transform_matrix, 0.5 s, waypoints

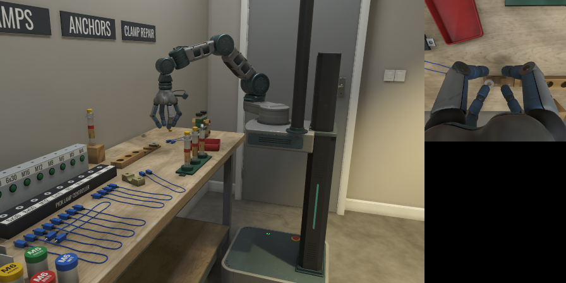R 520 205 127, 0 0 -100, 70 71 -1, 44, tips 0 -31 157, 31 0 158, 0 31 157, -31 0 157. Base. Camera -161 1585 452, 30 -92 -26, -95 -32 1
matrix: -0.713 0.701 -0.005 0.520 0.701 0.713 -0.004 0.205 0.001 -0.006 -1.000 0.127; gripper: 0.044; thumb: 0.000 -0.031 0.157; index: 0.031 0.000 0.158; middle: 0.000 0.031 0.157; ring: -0.031 0.000 0.157
base: 0.000 0.000 0.000

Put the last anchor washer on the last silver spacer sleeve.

matrix: -0.712 0.702 0.004 0.599 0.702 0.712 -0.003 0.181 -0.005 0.001 -1.000 0.063; gripper: 0.043
